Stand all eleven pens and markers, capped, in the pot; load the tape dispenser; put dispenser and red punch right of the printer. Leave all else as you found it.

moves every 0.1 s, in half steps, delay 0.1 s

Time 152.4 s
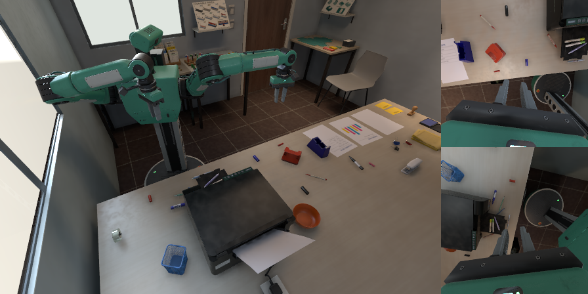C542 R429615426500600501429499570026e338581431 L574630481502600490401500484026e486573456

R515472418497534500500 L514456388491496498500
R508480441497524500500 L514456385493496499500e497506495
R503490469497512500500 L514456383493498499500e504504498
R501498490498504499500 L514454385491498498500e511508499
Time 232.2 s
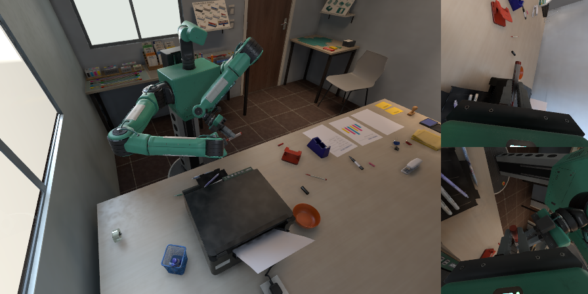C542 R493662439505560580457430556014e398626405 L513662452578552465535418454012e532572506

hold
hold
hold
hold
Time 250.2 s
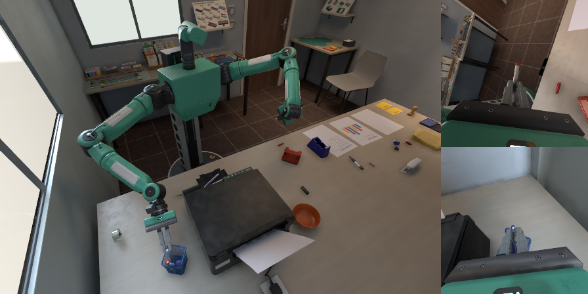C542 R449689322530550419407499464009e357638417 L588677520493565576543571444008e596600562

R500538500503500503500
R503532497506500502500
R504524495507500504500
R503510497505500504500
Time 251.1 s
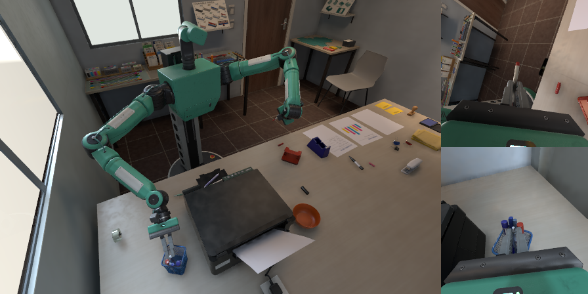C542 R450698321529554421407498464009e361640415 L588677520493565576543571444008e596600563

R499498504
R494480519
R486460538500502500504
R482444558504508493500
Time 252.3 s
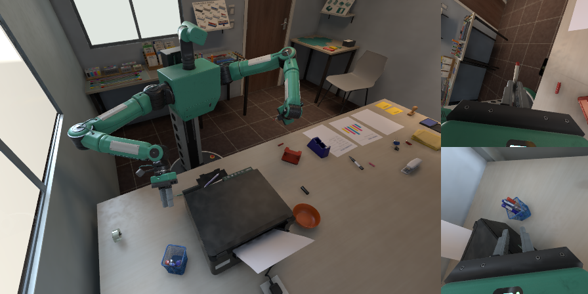C542 R444675363518569430424555535024e344634425 L588677520493565576543571444008e596600562

R544496620530580447500e561504460
R552502621529582448500
R554502621526584451500
R555502624524586454500
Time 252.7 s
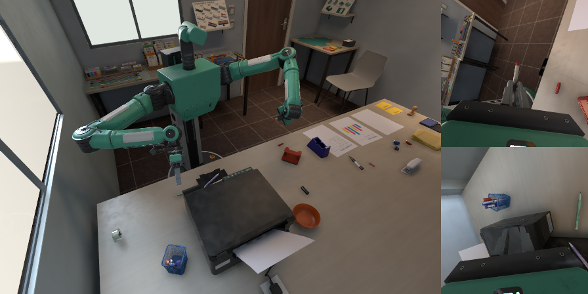C542 R452673389509579439485562577024e354634418 L588677520493565576543571444008e596600562

R556502622521588457500
R553502617518586460500
R549502608516582466500e623524471
R551514600515584468500e619504478
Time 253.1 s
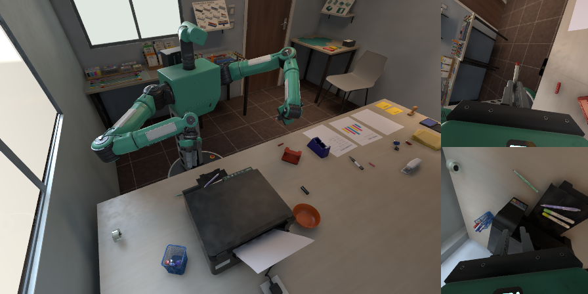C542 R463673415500586449555543572024e378640409 L588677520493565576543571444008e596600563

R556532588512590468500e611490485
R562558569510596469500e604476492
R564582545508598472500e586468495
R564594526507598474500e582464502
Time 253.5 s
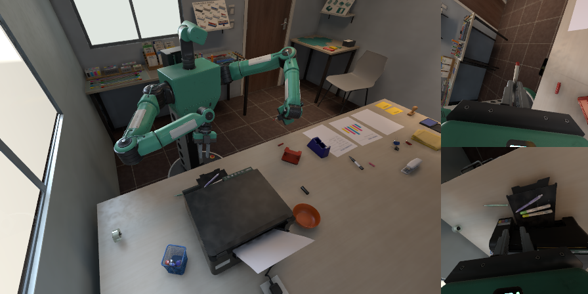C542 R476681434491591460596518521024e403638405 L588677520493565576543571444008e596600562

R562596519504596477500e574498506
R554584517503584481500e562544511
R541566514503564487500e543550511
R525542508502540491500e525534508
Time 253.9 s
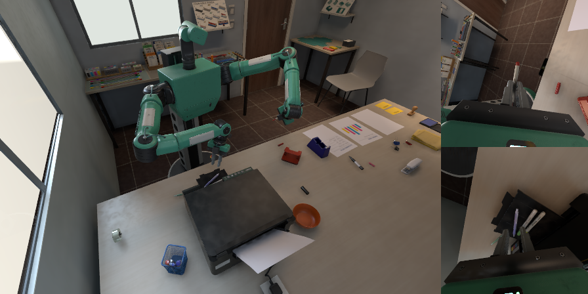C542 R489701439482595473588503453024e420638407 L588677520493565576543571444008e596600563

R509518505500518494500e507520504
R500502503500506497500
hold
hold
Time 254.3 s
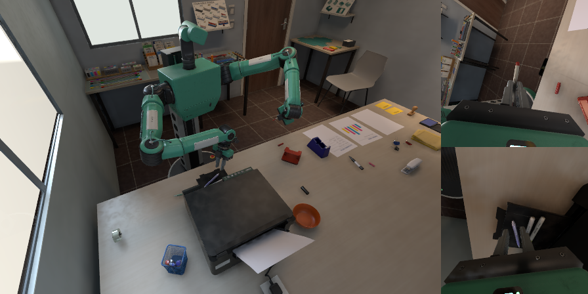C542 R493707440481596477578500437024e423643408 L588677520493565576543571444008e596600563

hold
R492520493
R485540490
R485542490
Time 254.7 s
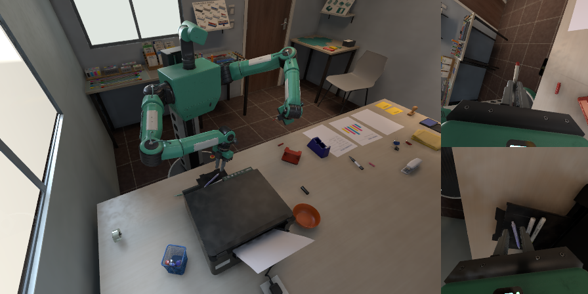C542 R492710439481596477578500437024e422644408 L588677520493565576543571444008e596600562

R489534491
R492528493
R493524496
R494512498
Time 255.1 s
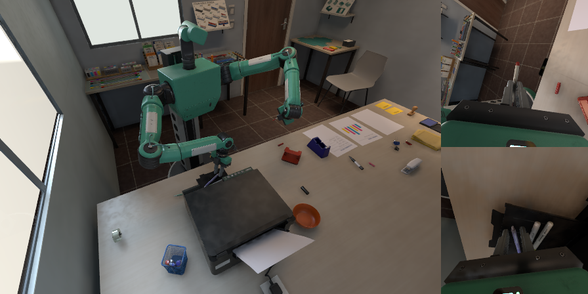C542 R490718437481596477578500437024e419648408 L588677520493565576543571444008e596600562

hold
R497500500500498500476
hold
hold
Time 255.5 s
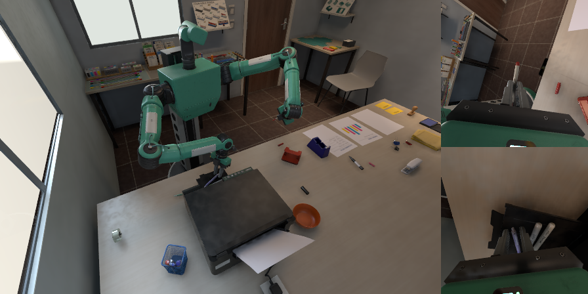C542 R490719437482596477578500438012e419649408 L588677520493565576543571444008e596600562

hold
hold
hold
R499472502
R499442502
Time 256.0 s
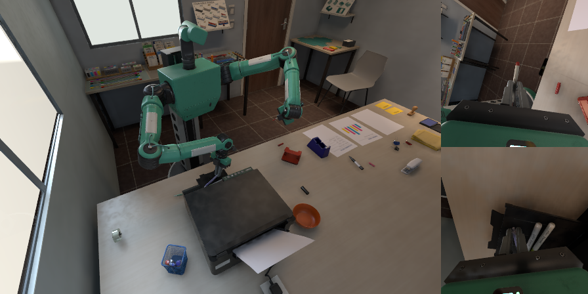C542 R490718437482596477578500438008e419649408 L588677520493565576543571444008e596600562

R496416505498502499500e498456493
R492400506498504499500e494448492
R489386509498506496500e494442495
R486382507497510495500e488414495 Le500504494
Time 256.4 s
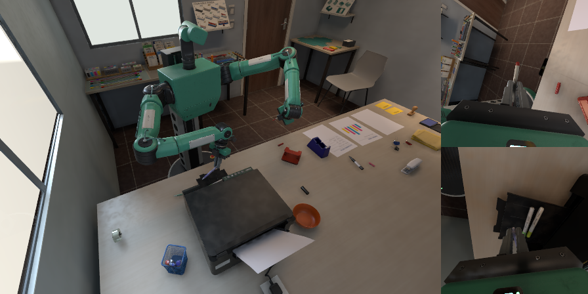C542 R489699437483596477577498436008e418640407 L588677520493565576543571444008e596600562

R474390481495518490500e461412496
R463406447495526485500
R454436418494530482500
R450462396493532481500
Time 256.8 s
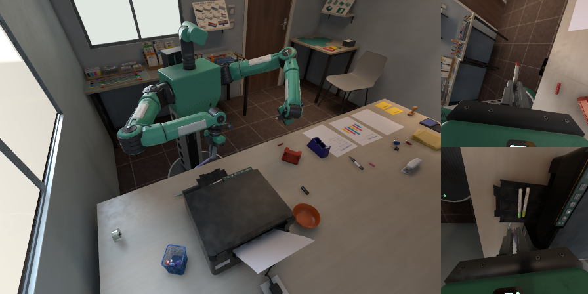C542 R483677430488596475566489425008e408624405 L588677520493565576543571444008e596600563

R450484386493534481500
R453494386493534481500
R453496389492532482500e424508514
R452496387493532481500
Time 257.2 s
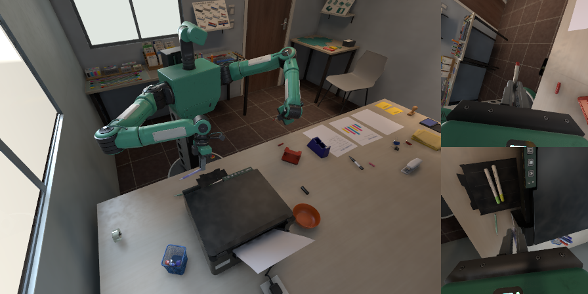C542 R472674402496596472539476411008e381625408 L588677520493565576543571444008e596600563

R453496386494532479500
R453498386494532479500
R453498386494532479500
R453498386496530480500
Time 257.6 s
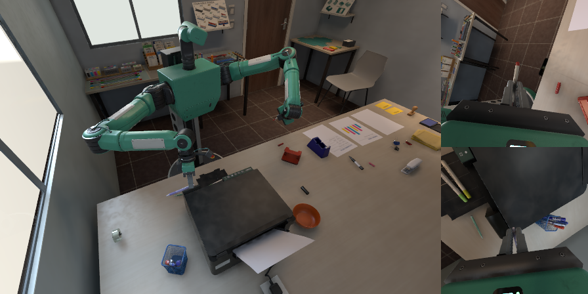C542 R463674379503595470515470406008e371627411 L588677520493565576543571444008e596600563

R452496387497530479500
R453496389497532479500
R456496388498532477500
R458496387497532476500
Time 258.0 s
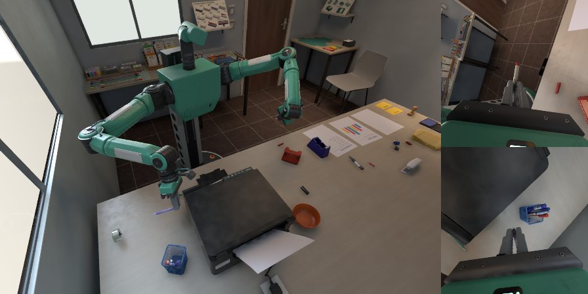C542 R452673354510594467488468406008e364630413 L588677520493565576543571444008e596600563

R461496389497532476500e510504495
R468494396497530479500e522500490
R487490420499526483500
R504490446499520486500
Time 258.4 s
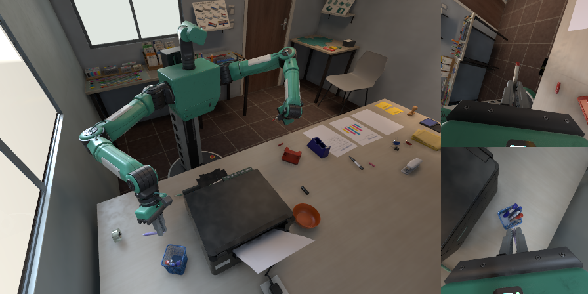C542 R444673330517591463461472412008e365631413 L588677520493565576543571444008e596600563

R511490472499510492500
R507494492498504496500
R504496501
R500496503500500500500
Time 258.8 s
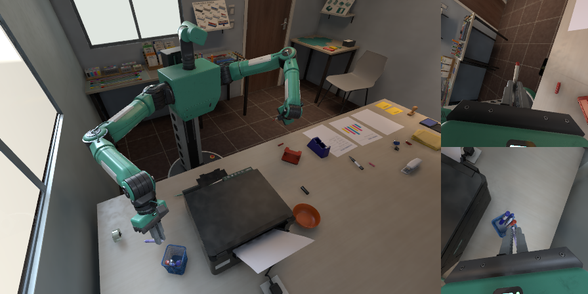C542 R445672324520590461453474416008e369631411 L588677520493565576543571444008e596600563

hold
hold
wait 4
R502498504
hold
